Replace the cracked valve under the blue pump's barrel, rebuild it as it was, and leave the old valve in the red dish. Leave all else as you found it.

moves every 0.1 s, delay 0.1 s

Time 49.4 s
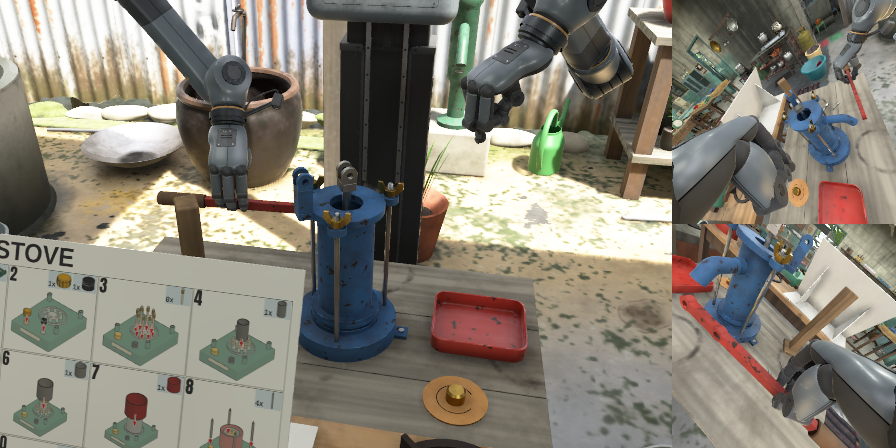C530 R458637498500600500500500400005t518534623i524558624m506555625r487552621e398526552 L554585454500600500592500540000t525457581i523453624m506456575r487460567e620580524

R502543520500506501500e508534489 Li500499500
R502538516501504501500e509532493
R501532510501503500500e508526495
R501526504e508521495
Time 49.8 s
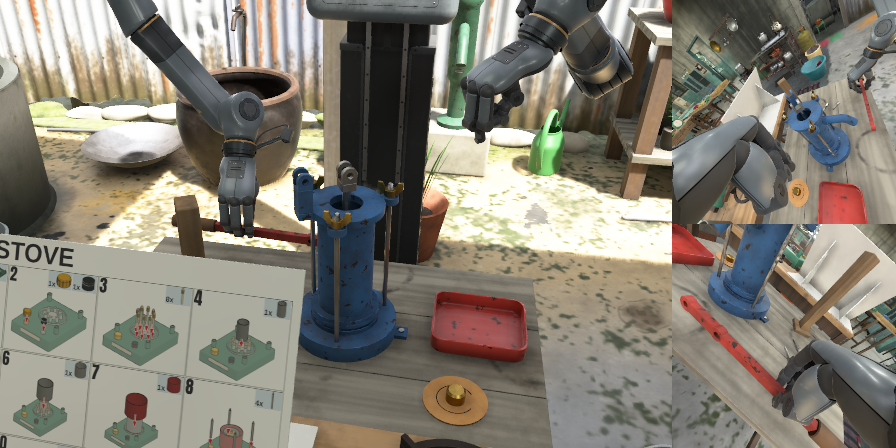C530 R459656506500600500492500400005t518534623i524558624m506555625r487552621e401542548 L554585454500600500592500540000t525457581i523453624m506456575r487460567e620580525

R500520501e507515495 Li500498501
R500515500
R500508501 Li500499500
hold
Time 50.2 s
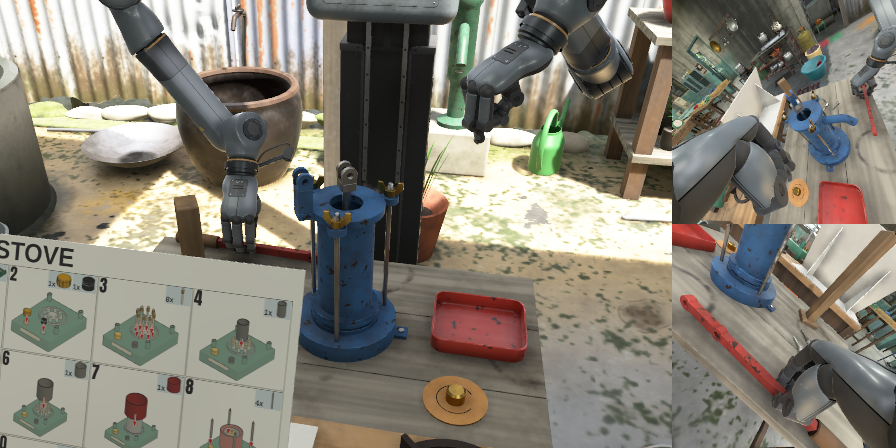C530 R459665507500600500491500400005t518534623i524558624m506555624r487552621e404549546 L554585454500600500592500540000t525457581i524452624m506456575r487460567e620580525

hold
Rt503533484m500490495
R500501500t502525490i499484494m500493497r500496498
Rt501509497i500495498m500497499r500498499 Li500498501
R500500500t500499500i500501500m500501500r500501500
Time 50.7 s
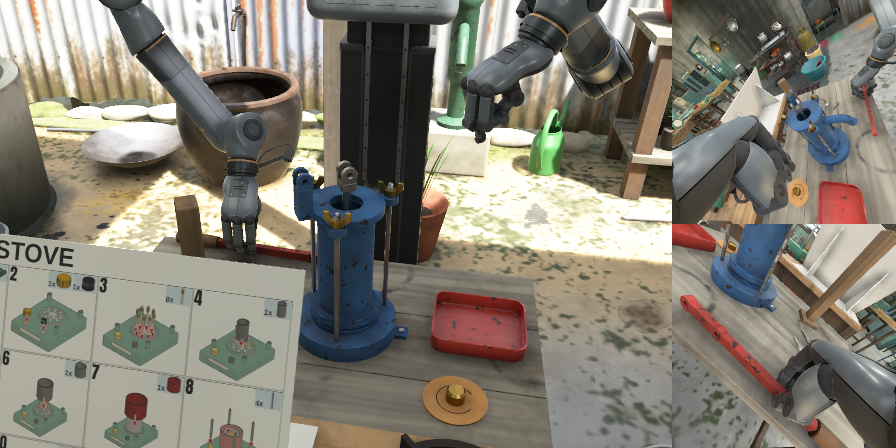C530 R459665507500600500491500400006t517534623i524558624m506555625r487552621e404550546 L554585454500600500592500540000t525457581i523453624m506456575r487460567e620580525

Rt500499500i500501500m500501500r500501500 Li500499500
Rt500499500i500502500m500502500r500502500
Rt500499500i500502500m500503500r500503500
R500498500t500495500i501506500m500507500r499507500
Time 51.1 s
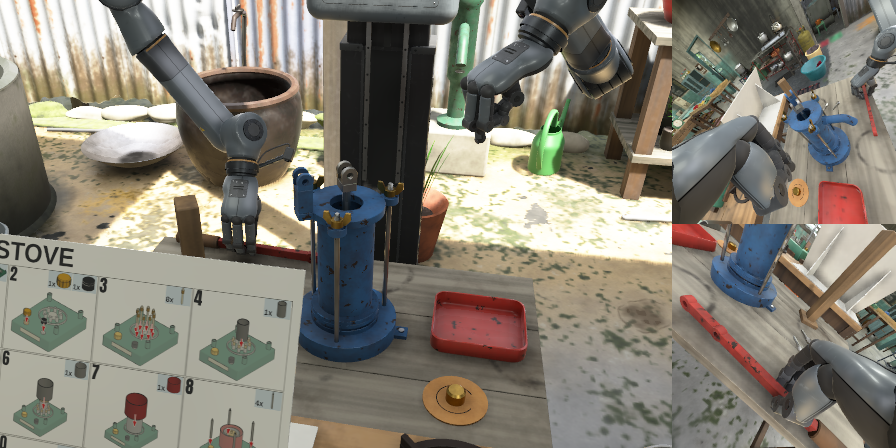C530 R459665507500600500491500400011t518531623i525560624m506557625r487554621e404550546 L554585454500600500592500540000t525457581i523453624m506456575r487460567e620580525

R500489500499500500500t499489500i501511500m500513500r499517500 Li500498501
R500481500t499490500i501511500m500513500r499514500
R500480500r499510500 Li500499500
R500485500t500498500r500505500
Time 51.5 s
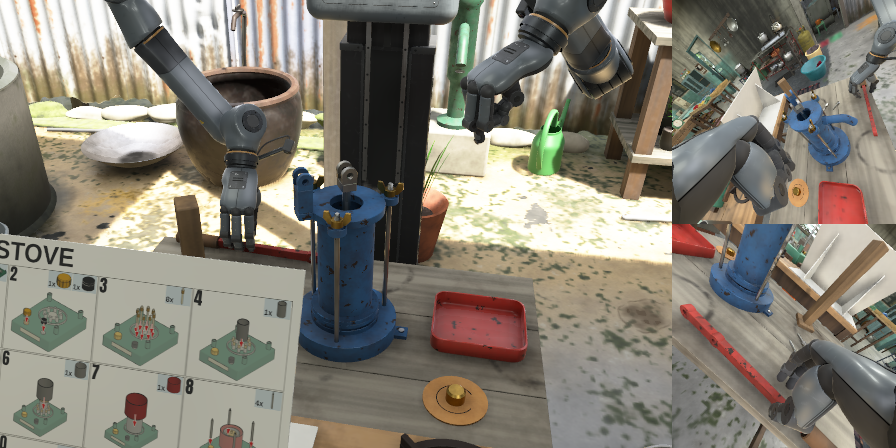C530 R459659507500600500491500400033t517522623i526571624m506571625r485570621e403547547 L554585454500600500592500540000t525457581i524452624m506456575r487460567e620580525

R499492500
hold
R500500500
Li500498501
hold
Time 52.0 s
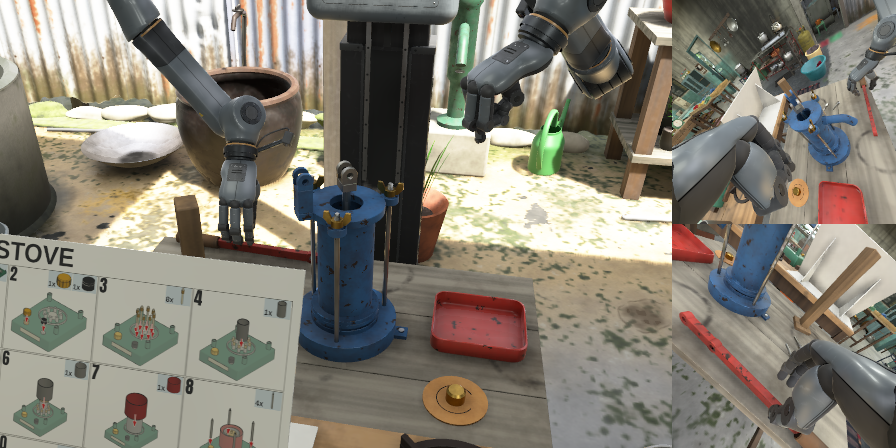C530 R459656507500600499491500400036t517520623i526573624m506573625r485573621e402544549 L554585454500600500592500540000t525457581i523453624m506456575r487460567e620580525

Rt515507501i501511501m500505501r500501500 Li500499500
Rt540525494i503532497m500526503r499512501
Rt550545478i505553484m500550497r497530500
Rt535559462i505550477m500562483r495557485
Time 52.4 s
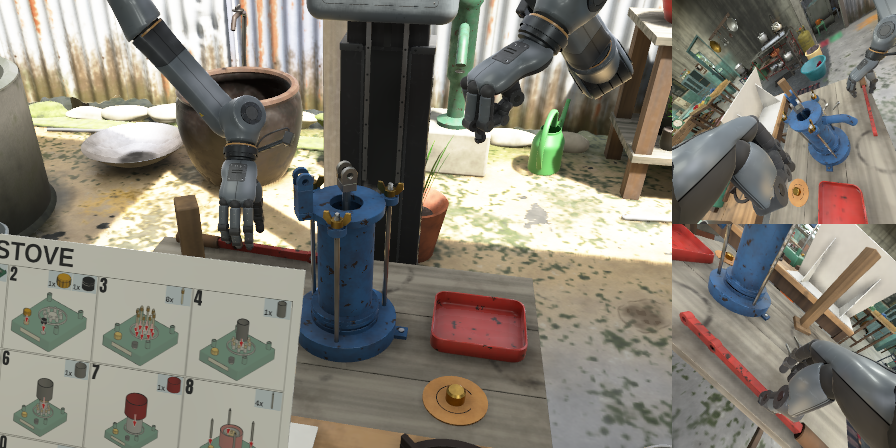C530 R459656507500600500491500400042t547535622i528596624m506591628r484581622e402544549 L554585454500600500592500540000t525457581i523453624m506456575r487460567e620580525

Rt501559457i504535477m500552474r495554477 Li500498501
Rt486539471m500529479r496535478
Rt491514490i501504496m500506494r499509493 Li500499500
Rt496500502i499489510m500494506r500498502
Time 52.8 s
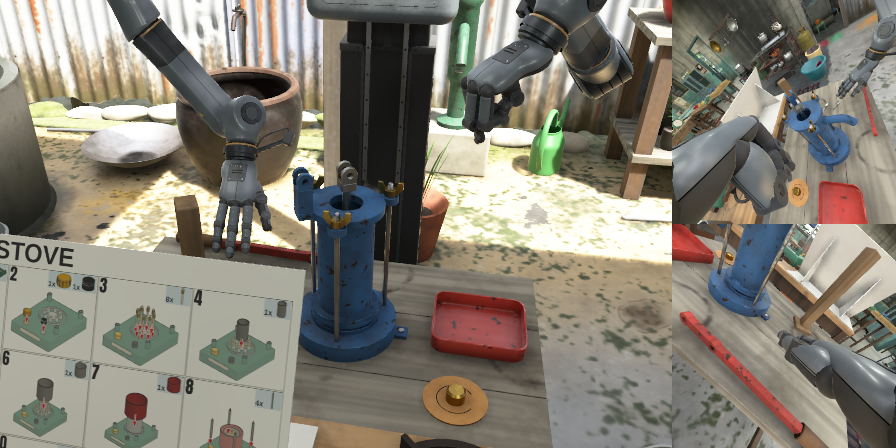C530 R459656507500600499491500400030t563600575i533641599m506651604r479641601e402544549 L554585454500600500592500540000t525457581i524452624m506456575r487460567e620580525

Rt496486510i496461526m500457519r503475516
Rt487473512i493430526m500414502r507427511
Rt476461507i492423512m500409465r508408475
Rt468460498m500445450r505435453 Li500498501
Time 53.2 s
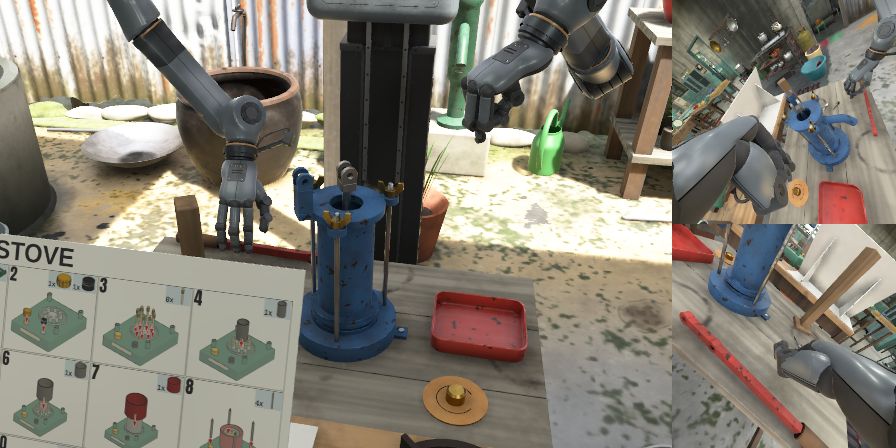C530 R459657507500600500491500400000t553581587i527586628m506577621r484584619e402544549 L554585454500600500592500540000t525457581i523453624m506456575r487460567e620580525

Rt477472495r501476459
Rt486484495m500497488r500496483 Li500499500
Rt490493495i500503501m500499496r500499493
R501498499t491496494i500505502r500500496
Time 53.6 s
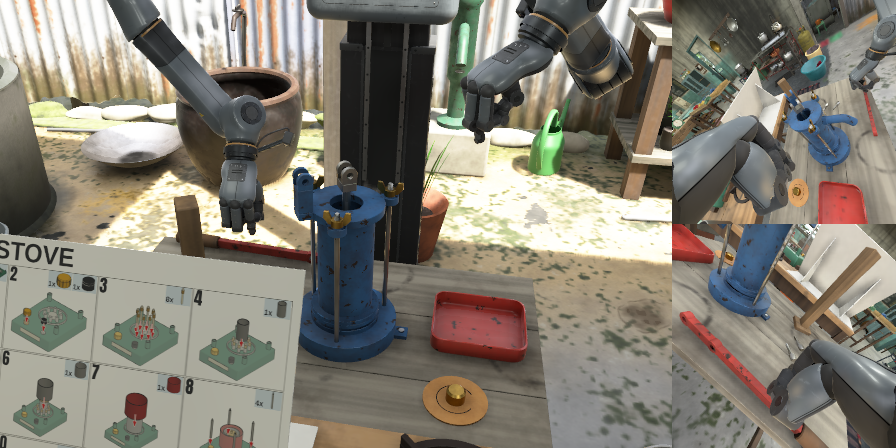C530 R459656507500600499491500400000t534548586i523540621m506544576r487540571e402544549 L554585454500600500592500540000t525457581i523453624m506456575r487460567e620580525

R503489491499500500500t491496496i500506502m500500499e500494495
R506478482498500500500t491496494i501507503e499488493 Li500498501
R510469475497500500500t491496496i501508503e499485492
R512463471496500500500t492496494i501511505 Li500499500
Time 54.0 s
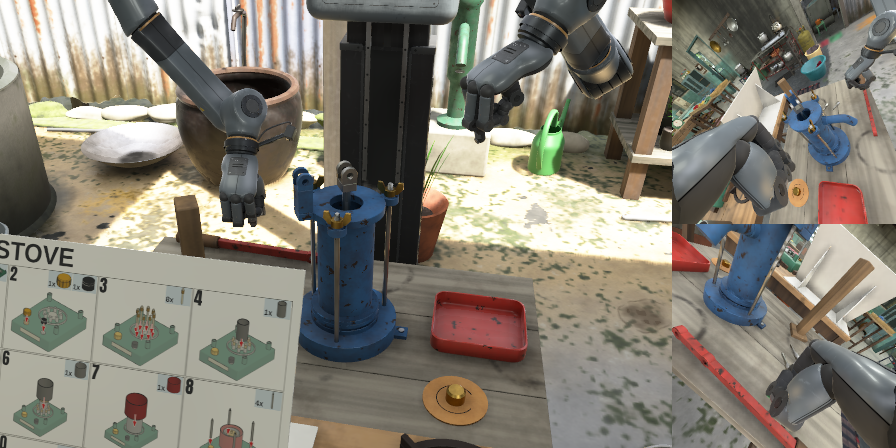C530 R461650502500600497491498400000t535546586i522533617m506544575r487540567e401541547 L554585454500600500592500540000t525457581i524453624m506456575r487460567e620580524

R513460468495500499500t492495496
R513460467495500499500t492495494i501515508
R512460467496500500500t492494495i501513507e501483490
R512460467496500500500t492495494i501514507e502482488
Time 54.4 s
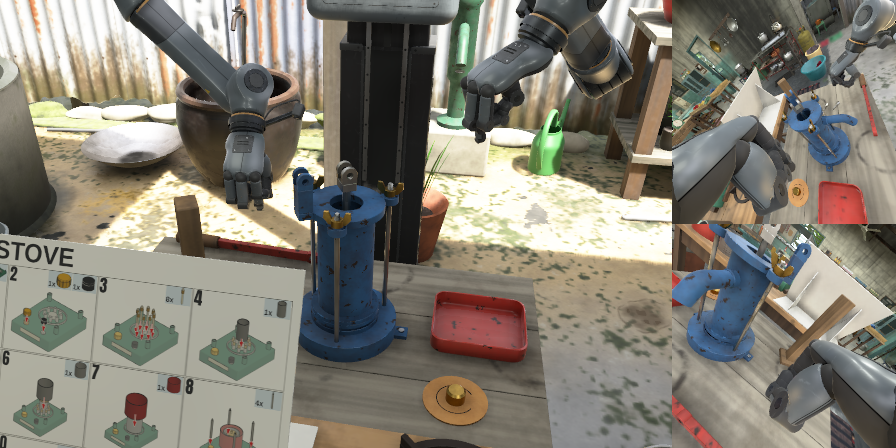C530 R466633487501600491491491401000t535545586i522533617m506544575r487540567e401535544 L554585454500600500592500540000t525457581i523453624m506456575r487460567e620580524

R513460468495500499500t493495495i501513506e504485488 Li500498501
R513460468495500499500t493495495e503486490
R513459467495500500500i501514507e504485488 Li500499500
R513460468495501500500t497499497i501506502e505486486
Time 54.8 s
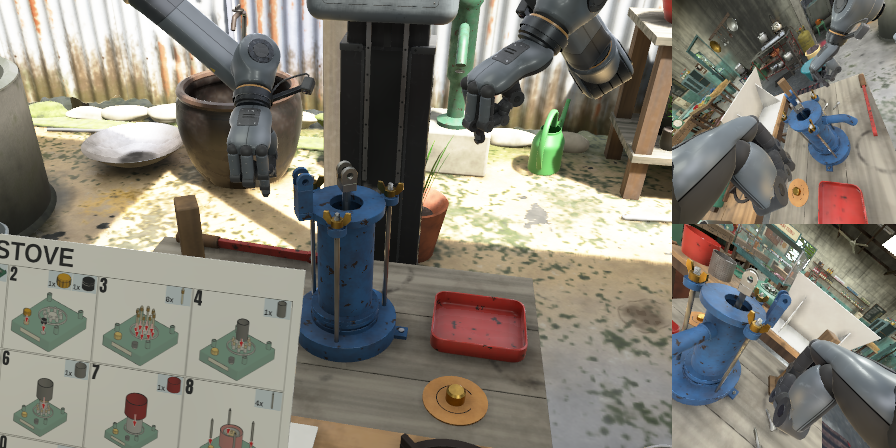C530 R471615473502599484491484402000t529541582i523544622m506544575r487540567e402527540 L554585454500600500592500540000t525457581i524452624m506456575r487460567e620580525

R517461472495501499500t498500498e506487485
R521465478494500499500t498501498i500501500
R526474491493500499500
R528485503493500499500t498502499i500500501 Li500498501
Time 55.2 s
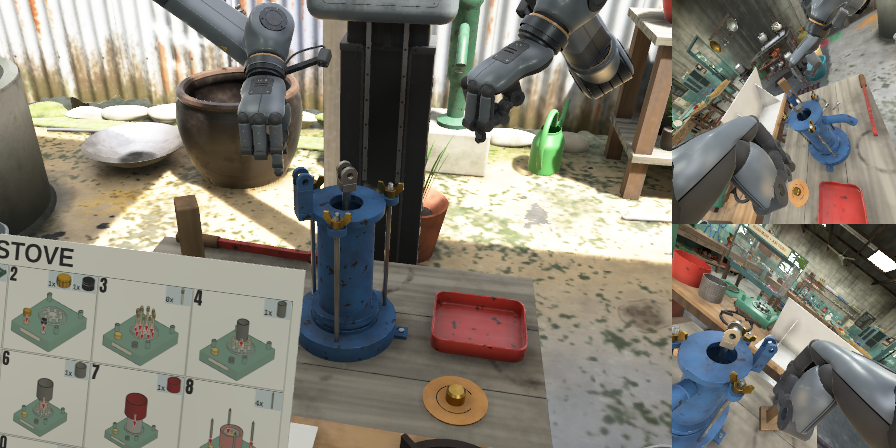C530 R480599461503597476490476403000t526541582i524548623m506544575r487540567e405522533 L554585454500600500592500540000t525457581i523453624m506456575r487460567e620580524

R523492507494500500500
R517496506496500500500i500498499 Li500499500
R509498503i500499500
Rt500501499e502499497
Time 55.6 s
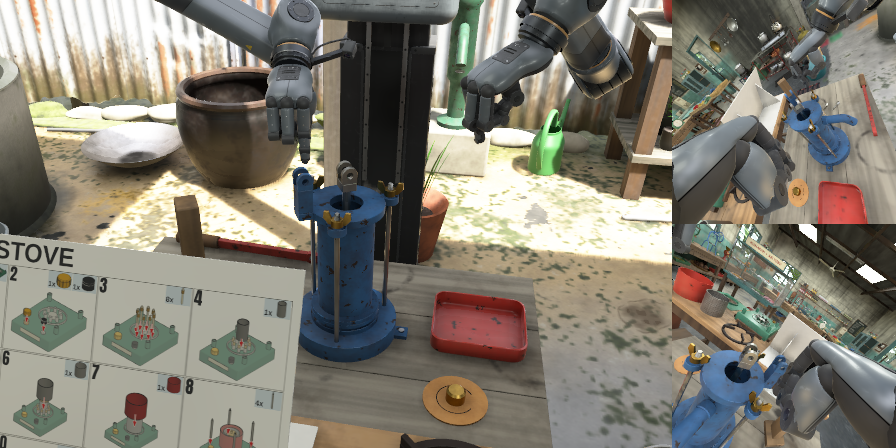C530 R489595464503595469490469405000t524543581i523546623m506544575r487540567e408526527 L554585454500600500592500540000t525457581i523453624m506456575r487460567e620580525

R500500501i500500501
Rt499501500 Li500498501
R500500500t499501500
Li500499500
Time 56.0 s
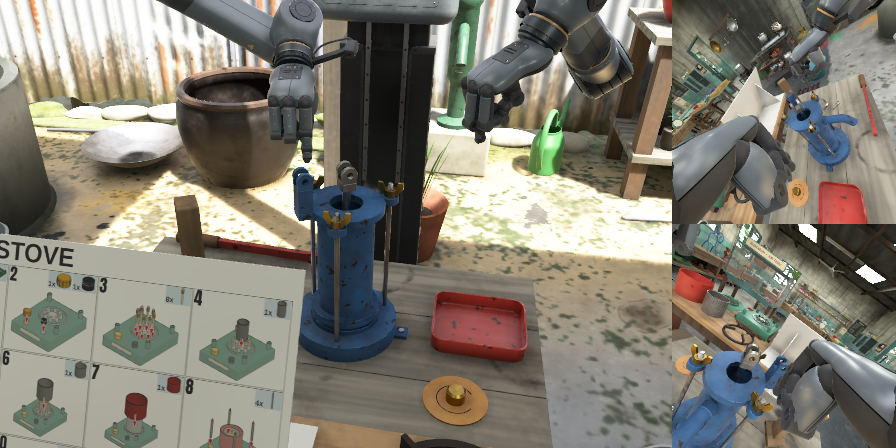C530 R489595464503595469490469405000t524544581i523547624m506544575r487540567e408526527 L554585454500600500592500540000t525457581i524453624m506456575r487460567e620580525

R502501499
R509508494499501500500
R515515489
R513520490500500500500e513512484
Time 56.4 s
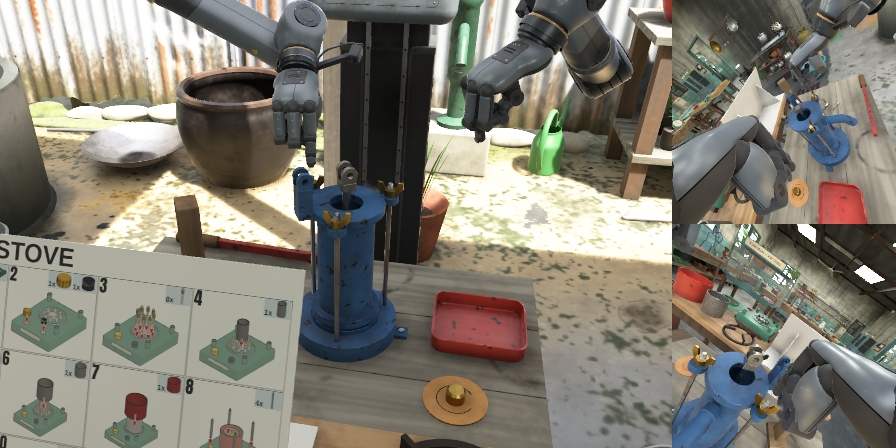C530 R491598462503595468489469406000t523544581i523547624m506544575r487540567e410528525 L554585454500600500592500540000t525457581i523453624m506456575r487460567e620580524

R507522496 Li500498501
R503514503
R501504507 Li500499500
R501500509
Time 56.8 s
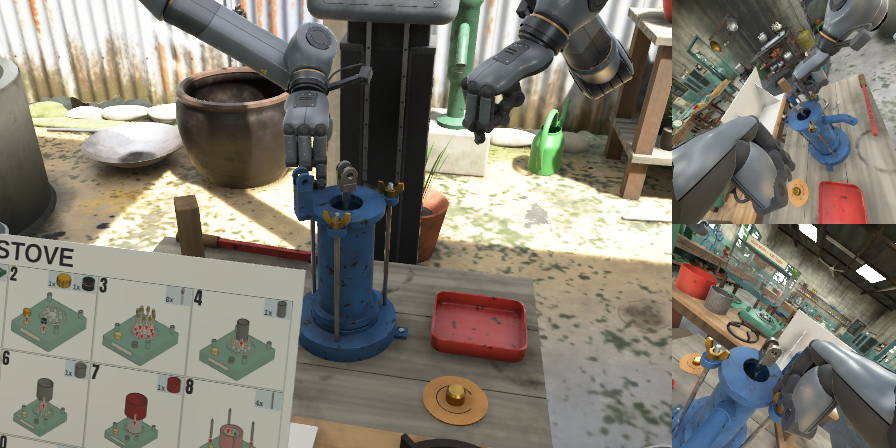C530 R494605461503595468489469406000t523544581i524548624m506544575r487540567e414533520 L554585453500600500592500540000t525457581i524452624m506456575r487460567e620580525

R501500510
R501500510
R502500511 Li500498501
R502500512i499490497
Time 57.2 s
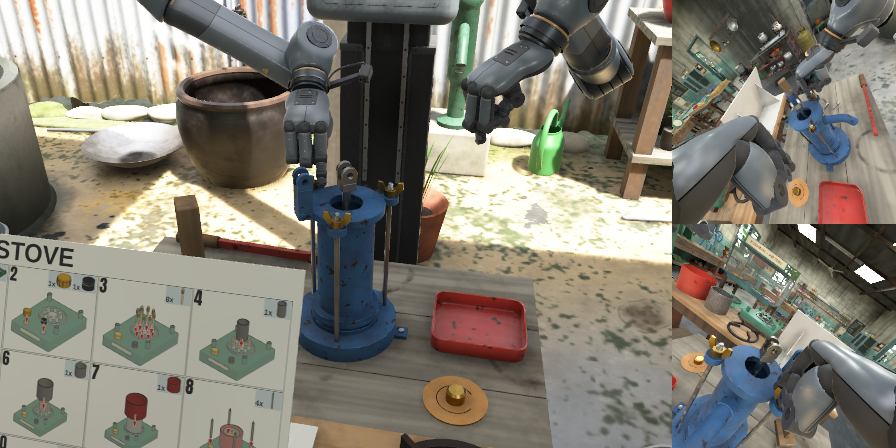C530 R494605463503595468489468406000t523544581i524555626m506544575r487540567e414534521 L554585453500600500592500540000t525457581i523453624m506456575r487460567e620580525

R501500513i499487496 Li500499500
R501500513i499484495
R501500513i498480494
Ri498477493
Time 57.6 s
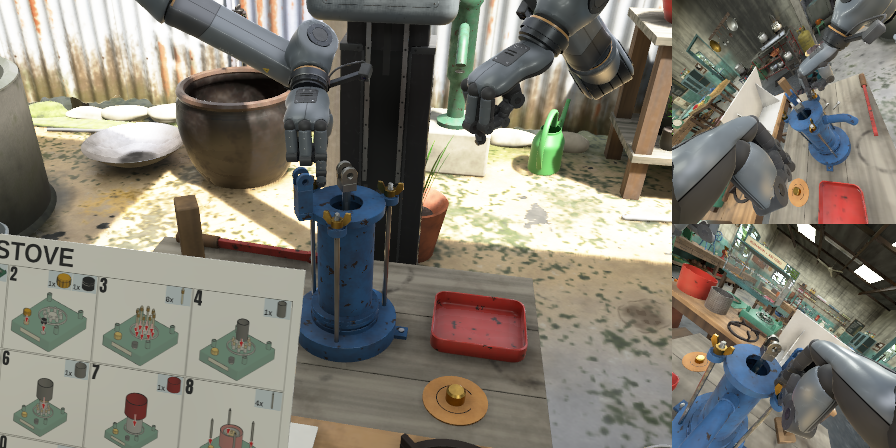C530 R494605464503595468488468406000t523544581i525562628m506544575r487540567e413534521 L554585453500600500592500540000t525457581i523453624m506456575r487460567e620580525

R501500511i498475492
R501500511i498473491 Li500498501
Ri498471490
Ri497470489 Li500499500
